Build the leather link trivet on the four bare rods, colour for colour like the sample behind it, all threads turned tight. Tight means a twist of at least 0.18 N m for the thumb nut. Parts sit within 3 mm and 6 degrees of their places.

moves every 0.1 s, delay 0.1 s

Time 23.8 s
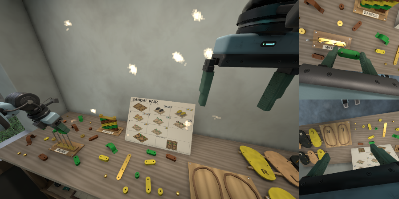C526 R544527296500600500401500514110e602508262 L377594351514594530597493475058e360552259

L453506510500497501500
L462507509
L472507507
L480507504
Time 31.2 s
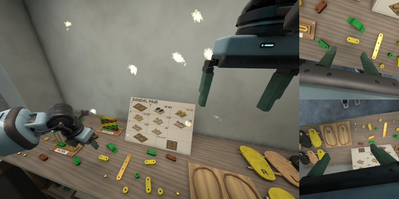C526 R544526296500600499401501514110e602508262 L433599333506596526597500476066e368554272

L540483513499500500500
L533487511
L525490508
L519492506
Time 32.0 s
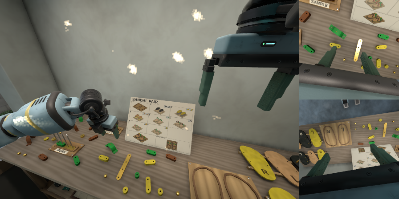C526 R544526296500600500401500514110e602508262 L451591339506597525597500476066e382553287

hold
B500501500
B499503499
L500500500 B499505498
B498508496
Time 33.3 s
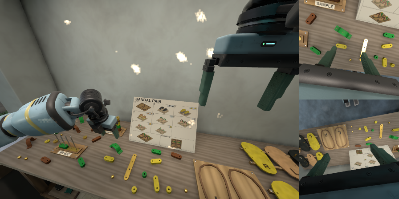C526 R544526296500600499401500514110e602508262 L451591339506597525597500476066e382553287

B493531487
B492533487
B492534487
B492535486
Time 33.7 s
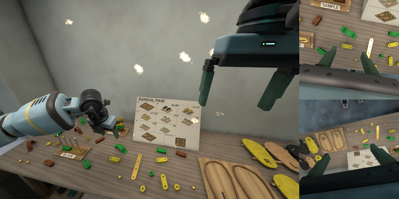C526 R544526296500600500401500514110e601508261 L451591339506596525597500476066e381553287

B492536485
B491538484
B491539484
B491540484
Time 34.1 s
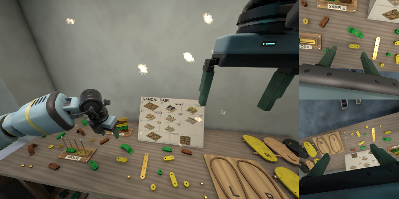C526 R544526296500600499401500514110e600508261 L451591339506597525597500476066e380553287

B491539484
B491539484
B491540483
B491540484
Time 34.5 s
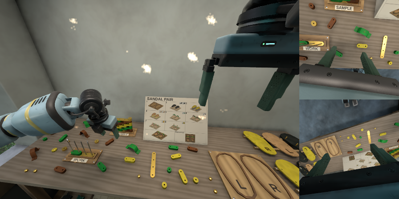C526 R544526296500600500401500514110e600508261 L451591339506596525597500476066e380553288

B491539484
B491539484
B491538484
B492537485
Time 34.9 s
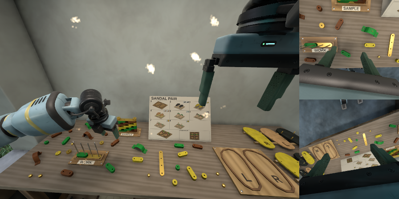C526 R544526296500600500401500514110e600508261 L451591339506596525597500476066e380553288

B492536486
B492535486
B492533486
B493531487
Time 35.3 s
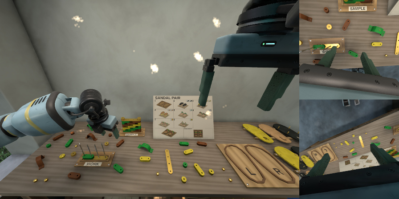C526 R544526296500600500401500514110e601508261 L451591339507596525597500476066e381553287

B494529488
B494527489
B494525490
B494522491
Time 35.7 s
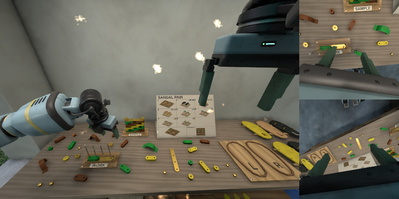C526 R544526296500600499401500514110e601508261 L451591339507597525597500476066e381553287

B495520492
B496517493
B497515494
B497512495
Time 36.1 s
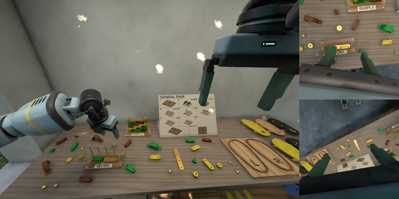C526 R544526296500600500401501514110e602508262 L451591339507596525597500476066e382553287

B498509496
B498506497
B499504499
hold
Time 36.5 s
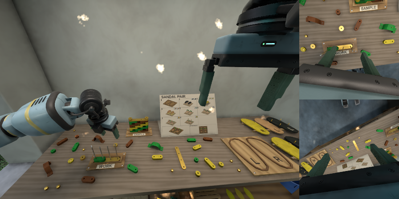C526 R544526296500600500401500514110e602508262 L451591339507596525597500475066e382553287

hold
hold
hold
hold
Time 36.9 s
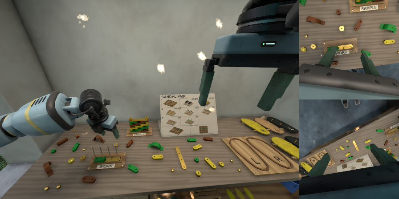C526 R544526296500600499401500514110e602508262 L451591339507596525597500476066e382553287

hold
L490503503501496500508
L479505506502491500500
L466508508504485499500
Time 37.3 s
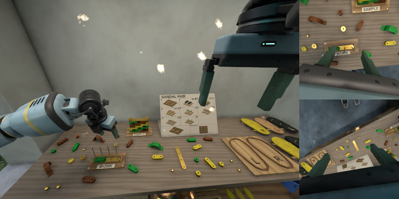C526 R544526296500600500401500514110e602508262 L448592340505596527598500480074e381553286

L456511511505478499500
L447513514507470500500
L444514515508466502500
L443514515508463503500
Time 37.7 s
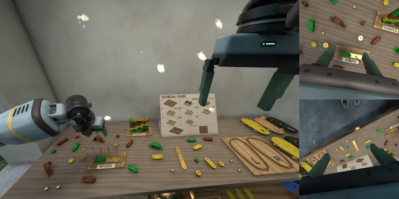C526 R544526296500600500401500514110e602508262 L425598346492593536597500523074e372556276

L443514515509462504500e492503490
L443514515508463505500e497502496
L441514516507463506500e500503500
L441514516506466506500
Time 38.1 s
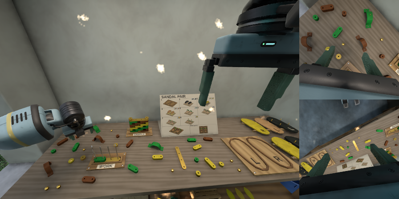C526 R544526296500600500401500514110e602508262 L400604352466588534570500572074e370557274

L441514516505471506500
L441514515503481504500
L443515515501492502500
L448517514
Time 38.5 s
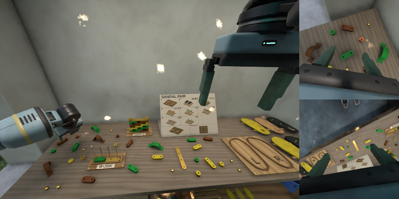C526 R544526295500600500401500514110e602508262 L374610358452584525545500589074e370560274

L456519513500500500500
L466520511
L476521509
L486518506
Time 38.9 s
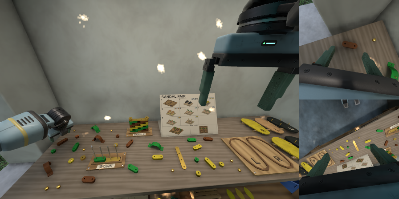C526 R544526295500600500401500514110e602508262 L358619363451584524545500589074e371562274

L492514504e503501503
L496508502
hold
hold
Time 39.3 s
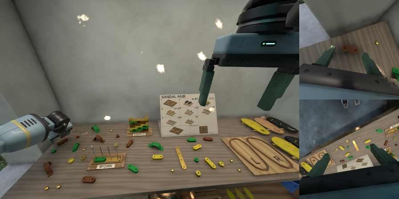C526 R544526296500600500401500514110e602508262 L356623364452584524545500589074e371563275

hold
L500505503
L499512505
L497516505
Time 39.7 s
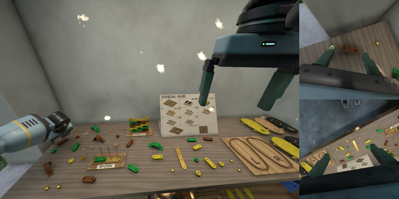C526 R544526296500600500401500514110e602508262 L355626365452584525545500589074e373564276

L495516505
L494515505
L495513504
L495509503
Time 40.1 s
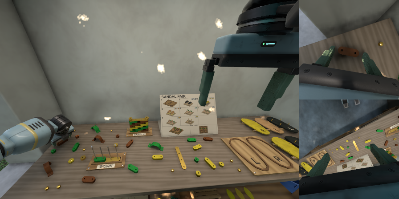C526 R544526296500600500401500514110e602508262 L353632367452584524545500589074e375567279

L496506502
hold
L500501500
hold
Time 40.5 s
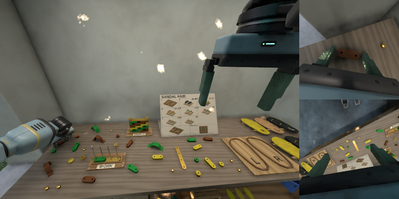C526 R544526296500600500401500514110e602508262 L352634367452584525545500589074e376568279

hold
L500500500500501500460
L500500500500501500460
L500500500500500500460
L500500500500500500490
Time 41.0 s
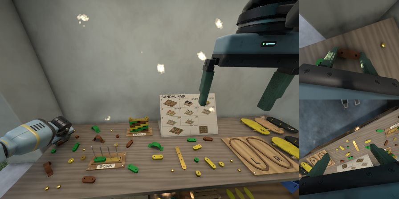C526 R544526296500600500401500514110e602508262 L352634367452584525546500589058e376568279

L500499500500500500490
L500490500500500500490
L501479501
L505468501500502500500
L513462501500505500500
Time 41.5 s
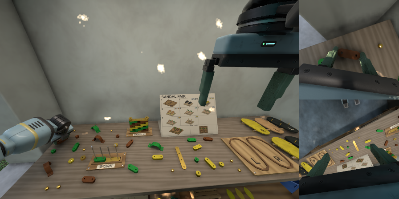C526 R544526296500600499401500514110e602508262 L353628368452584525546500589058e374565278

L528461502499509500500
L542464502498512500500
L550467501498514499500
L553470499498516499500
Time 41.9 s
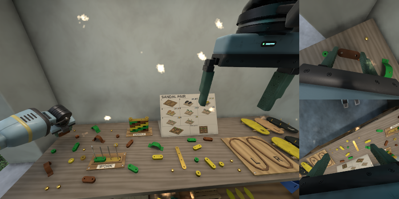C526 R544526296500600499401500514110e602508262 L366612368456584531559501581058e372560276

L553474493498517499500e498489499
L555479487498518500500e497490497
L554483481498519500500e496492496
L554487476498520499500
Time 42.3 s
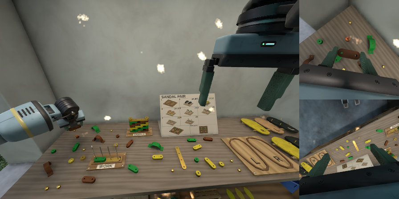C526 R544526296500600500401500514110e602508262 L390601365465585539578503563058e371556276

L552490473498519499500
L551493470498518500500
L551495469497518500500
L551496468497518500500
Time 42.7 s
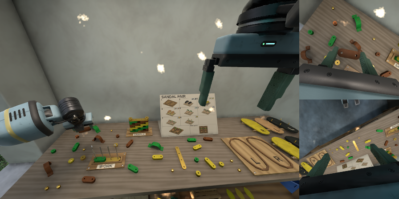C526 R544526296500600499401500514110e602508262 L413596353477586546592504538058e370555274

L551496468498516500500
L550497469499514500500e509497511
L546500473499512500500
L540502478499509500500
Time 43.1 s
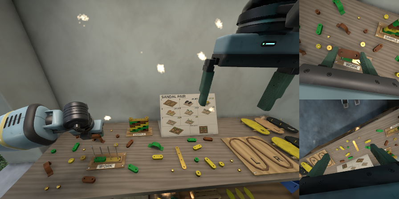C526 R544526296500600500401500514110e602508262 L435594340488587548599505516058e374554279

L534506482499505500500
L528507487
L521507491
L514506494
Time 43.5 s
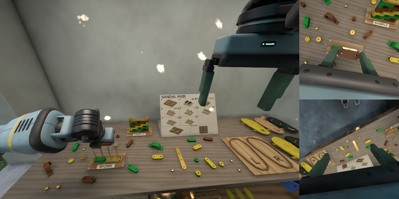C526 R544526296500600499401500514110e602508262 L449597333491587548599506509058e381556286

L507503497
L502501499
hold
hold
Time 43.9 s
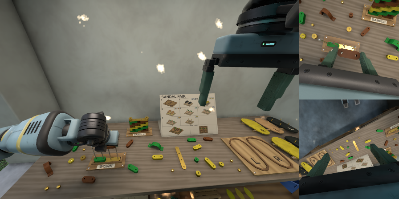C526 R544526296500600500401500514110e602508262 L452598332491587548599506509058e382557287

L500500501
L500501504
L499501505
L499501506
L499501506
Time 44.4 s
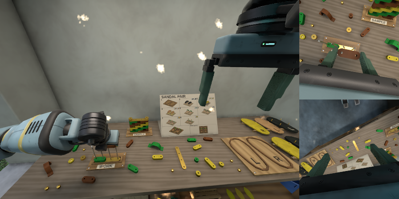C526 R544526296500600500401500514110e602508262 L451598333491587548599506509058e382557287

L499502505
L499502505
L499501505
L499501505
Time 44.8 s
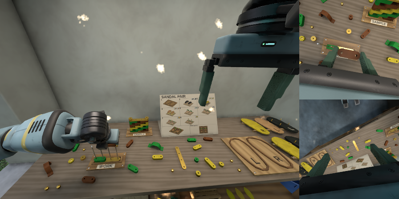C526 R544526296500600500401500514110e602508262 L451599335491587548599506509058e382558287

L499502506e500497500
L500503505
L500503504
L500504502
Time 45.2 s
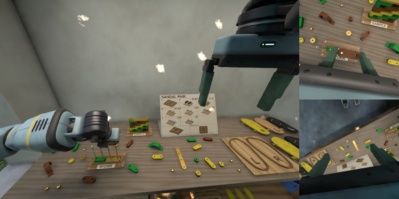C526 R544526296500600500401500514110e602508262 L451600338491587548599505509058e382557287

L500503501
L500504500
L500504500
L500503500
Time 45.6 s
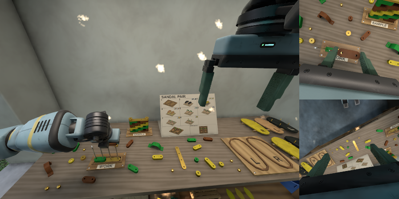C526 R544527296500600500401500514110e602508262 L451602338491587548599506509058e383558287

L500503500
L501504501
L501504501
L501503501
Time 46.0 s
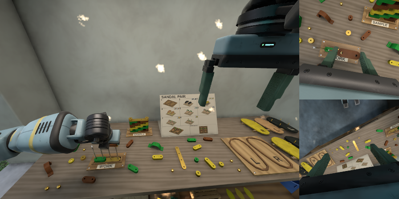C526 R544527296500600500401500514110e602508262 L451603338491587548599506509058e383559287

L501503501
L500504500500501499500
L500505500501501499500
L500505499502500498500
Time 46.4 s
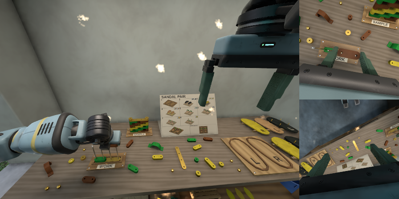C526 R544527296500600500401500514110e602508262 L451605339492587548600505509058e382560287

L499505498503500497500
L499505499504500497500
L499505499503500498500
L499504499502500498500
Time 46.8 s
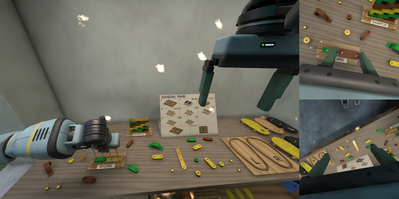C526 R544527296500600500401500514110e602508262 L451607338495585552600501509058e380561285

hold
L500500500501500500500
hold
hold
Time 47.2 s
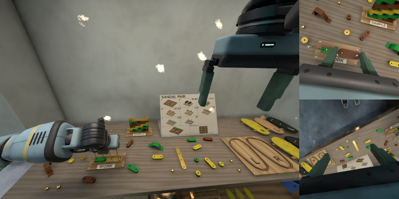C526 R544527296500600500401500514110e602508262 L451608338496584554600500509058e380562284

L500511499
L500522499
L500532500
L500536500e501513499
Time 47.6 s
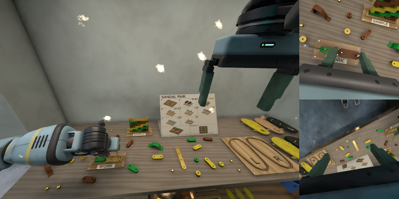C526 R544527296500600500401500514110e602508262 L451614338495584554600500509058e380565284

L500535500e501512499
L500528500501500499500e501511498
L500521499
L499514499
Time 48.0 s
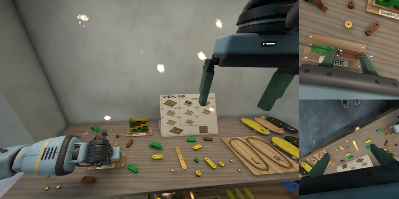C526 R544526296500600500401500514110e602508262 L451628338496584554600499509058e380570283

L499507500
L500502500
hold
hold
L500500500
